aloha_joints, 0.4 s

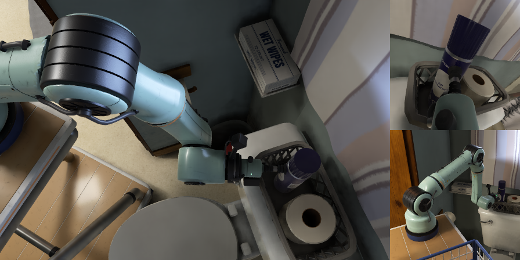R joints 73 66 8 106 -4 -81 137, 481 -716 933, 42 -91 1, -74 -34 58, 40. Camera 271 -658 1598, 29 23 -93, 46 -88 -8
[1.272, 1.146, 0.148, 1.845, -0.070, -1.415, 2.399, 1.00]

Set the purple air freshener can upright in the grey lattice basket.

[1.274, 1.075, 0.145, 1.976, -0.052, -1.380, 2.397, 1.00]
